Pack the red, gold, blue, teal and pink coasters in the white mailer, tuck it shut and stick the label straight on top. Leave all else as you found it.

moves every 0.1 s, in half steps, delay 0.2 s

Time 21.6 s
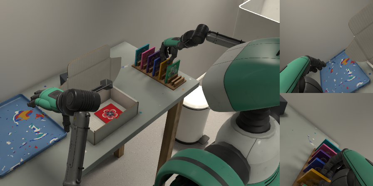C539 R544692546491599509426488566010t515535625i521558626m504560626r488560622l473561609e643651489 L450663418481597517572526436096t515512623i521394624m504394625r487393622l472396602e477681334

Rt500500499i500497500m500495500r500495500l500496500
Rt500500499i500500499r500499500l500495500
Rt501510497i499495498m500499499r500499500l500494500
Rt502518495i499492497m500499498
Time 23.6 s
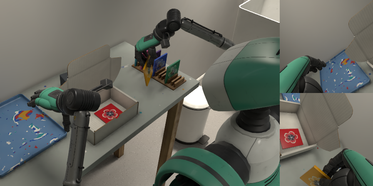C539 R519673506518598512402516513002t515538624i520555626m504554625r488553622l473552609e614652496 L450663419481597517572526436096t515512623i521394624m504394625r487393622l472396602e477681333

R440500436500452476500
R438504440502452477500t500518494i500488496
R437506441502452477500e403478466
R435508440503452476500e402474458
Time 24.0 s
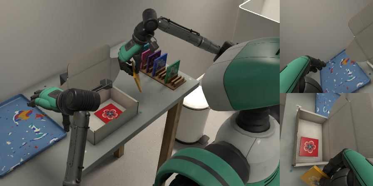C539 R506673492530593521409534478002t515538624i520555626m504554625r488553622l473552609e593650494 L450663419481597517572526436096t515512623i521394624m504394625r487393622l472396602e477681333

R437508439503452476500e402474448
R439508442502454477500e406476438
R448504451501460480500e421470440
R460504462502468484500e441470448
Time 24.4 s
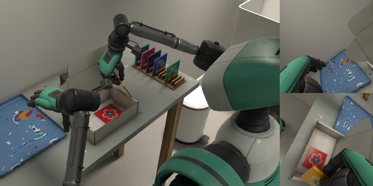C539 R493675480536587535429550450002t515538625i521555626m504554625r488553622l473552609e572645485 L450663419481597517572526436096t515512623i521394624m504394625r487393622l472396602e477681334

R479502480502482492500e470480470
hold
hold
hold
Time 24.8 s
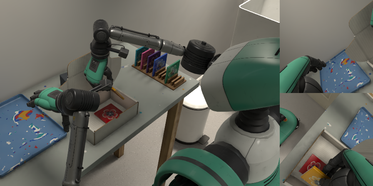C539 R486676474538583542445556438002t515538625i521555626m504554625r488553622l473552609e559639474 L450663418481597517572526436096t515512623i521394624m504394625r487393622l472396602e477681334

hold
R499498498
R499508498
R503526501
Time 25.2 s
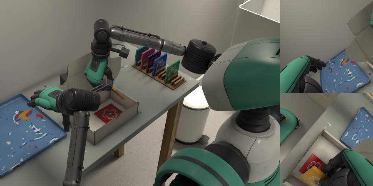C539 R486676474537583542445556438002t515538625i521555626m504554625r488553622l473552609e559639474 L450663419481597517572526436096t515512623i521394624m504394625r487393622l472396602e477681333

R504546502
R502562503
R502564503
R501558502
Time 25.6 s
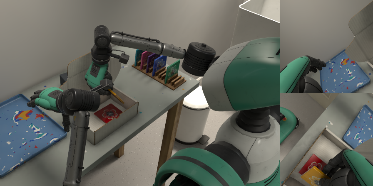C539 R486683474537583542445556438002t515538625i521555626m504554625r488553622l473552609e560642475 L450663418481597517572526436096t515512623i521394624m504394625r487393622l472396602e477681333

R503544501
R503530501
R503518501
R500506500
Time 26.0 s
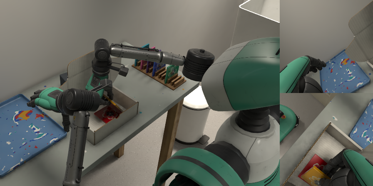C539 R486694475537583542445556438002t515538625i521555626m504554625r488553622l473552609e561649476 L450663419481597517572526436096t515512623i521394624m504394625r487393622l472396602e477681333

hold
hold
hold
R494508492t499509497i500494498m500499500r500499500
R487520485t501500500i500499500m500499500r500499500
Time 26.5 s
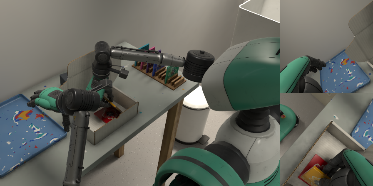C539 R486696475537583542445556438002t515538625i521555626m504554625r488553622l473552609e561650476 L450663419481597517572526436096t515512623i521394624m504394625r487393622l472396602e477681333

R484532480t500499500i500501500m500501500r500501500l500501500
R482538476t500499500i500502500m500502500r500501499l500502500
R482542481t500499500i500502500m500503500r500502499l500503500
R486540483t500498500i500503500r500502499l500503500
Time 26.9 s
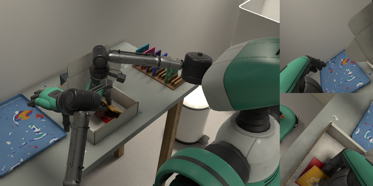C539 R484700472537583542445556438005t515535625i521556627m504555626r488555622l473552609e559651473 L450663419481597517572526436096t515512623i521394624m504394625r487393622l472396602e477681333

R489534488t500495499i499507499m500506499r501506499l500509500
R492524491i499506498r500506499l499509500
R489512488t500498498l500507500e492498491
R487494485t500501499i501500500m500502500r500501500e491490489
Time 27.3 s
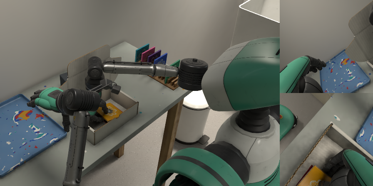C539 R481708469538582542445557438014t515531625i521561626m504560626r488561622l473557609e556655469 L450663418481597517572526436096t515512623i521394624m504394625r487393622l472396602e477681333

R494460492499502503500t500502500m500500501r500499500e496480501
R506432501501506504500i500498500m500499500e509472518
R526424517498522511500
R543430529498538518500i500499500m500499500
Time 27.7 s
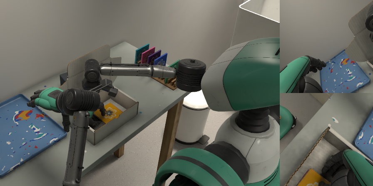C539 R479707466537583542445556438018t515531624i521564625m504564625r488564621l473564609e555653468 L450663418481597517572526436096t515512623i521394624m504394625r487393622l472396602e477681334

R553436536498546523500
R557442541498548526500
R560450549497550524500
R564460563497550524500
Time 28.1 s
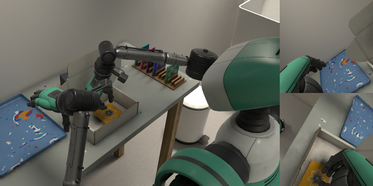C539 R486692471535588533425548453016t515531624i521562625m504562625r488563621l473564609e567650480 L450663419481597517572526436096t515512623i521394624m504394625r487393622l472396602e477681333

R571470580498548523500e611502546
R577480593498548523500e619502538
R579486599497548524500e619502526
R580486601497548524500e617500516
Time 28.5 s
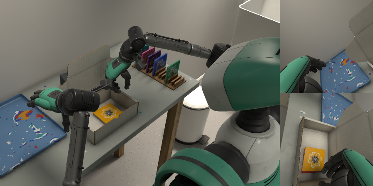C539 R500683484527594520406531484016t515531624i521562625m504562625r488563621l473564609e589650492 L450663418481597517572526436096t515512623i521394624m504394625r487393622l472396602e477681333

R576488603498548523500e610498506
R572492608498546523500
R569494613498544523500
R564498616499542520500
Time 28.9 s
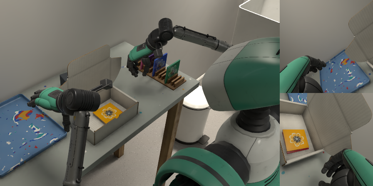C539 R516680505515598511403513518016t515531624i521562625m504562625r488563621l473564609e614651496 L450663419481597517572526436096t515512623i521394624m504394625r487393622l472396602e477681333

R558502618501540519500
R551506620501536519500
R548510617499534517500
R544520608498532516500
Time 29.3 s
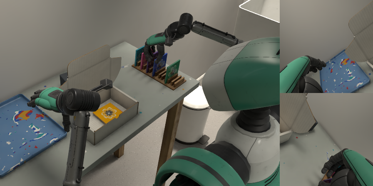C539 R529680529502600507412499548016t515531624i521562625m504562625r488563621l473564609e630650494 L450663418481597517572526436096t515512623i521394624m504394625r487393622l472396602e477681333

R528542570499522510500e512502497
R511560531
R501554504501502502500
R499538498
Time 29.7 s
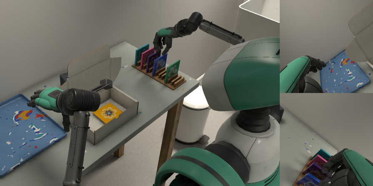C539 R538685551493600506425490565016t515531624i521562625m504562625r488563621l473564609e634651493 L450663419481597517572526436096t515512623i521394624m504394625r487393622l472396602e477681333

R499518498
hold
hold
hold
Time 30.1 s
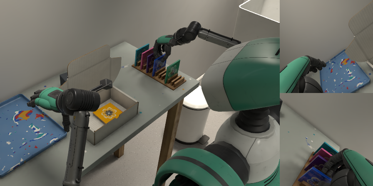C539 R538693552492599507426490566016t515531624i521562625m504562625r488563621l473564609e634652492 L450663418481597517572526436096t515512623i521394624m504394625r487393622l472396602e477681334

hold
Rm500501500
R498500501
hold
Rm500502501
hold
Rm500503501
Rt500505500i500495500m500496500r500496500l499496500
hold
Rt500505500i500495500m500495500r500496500l500496500
Rt500505500i500495500m500495500r500496500l500496500
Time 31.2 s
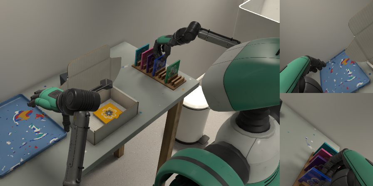C539 R538693552492599507426489566011t515534624i521560626m504559625r488561621l472562609e634652492 L450663418481597517572526436096t515512623i521394624m504394625r487393622l472396602e477681334

Rt500505500i500495500m500495500r500496500l500496500
Rt500499500m500501500r500496500l500496500
Rt501508497i499497498m500499498r500493500l500494500
Rt501515494i499495497m500497498
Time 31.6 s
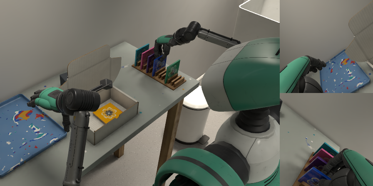C539 R538693552492599507426489566004t515536625i521555626m504555626r488556621l472557609e634652492 L450663418481597517572526436096t515512623i521394624m504394625r487393622l472396602e477681334

Rt502520492i499493496m500495498r500498499
Rt502519493r501496498l501499500
R500488500
R500470500t502518494
R487450485500498500500l500499500
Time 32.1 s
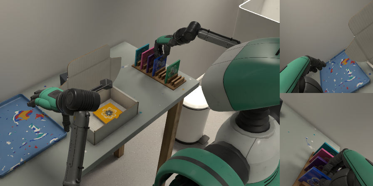C539 R538694552492599507425490566002t515537624i521554625m504555625r487554622l472552609e634652492 L450663418481597517572526436096t515512623i521394624m504394625r487393622l472396602e477681334

R465440459501494497500
R443442430501488494500
R434452409502480489500t500516494i500490497
R441464398502470484500
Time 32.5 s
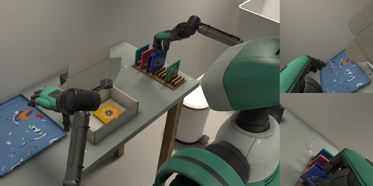C539 R534685548493600507424490564002t516538624i521556625m504554625r488552622l472552609e632651493 L450663419481597517572526436096t515512623i521394624m504394625r487393622l472396602e477681334

R458470391500460478500e460488508
R472474394500454476500
R477476397502452474500
R471484404502452474500
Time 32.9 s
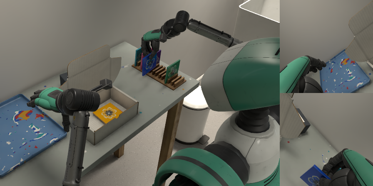C539 R523677527503600507412499547002t516538624i521556626m504554625r488552622l472551609e623650495 L450663419481597517572526436096t515512623i521394624m504394625r487393622l472396602e477681334

R463488412500450476500
R456494421500450476500
R450496425500452476500
R443500430500452476500e405484487
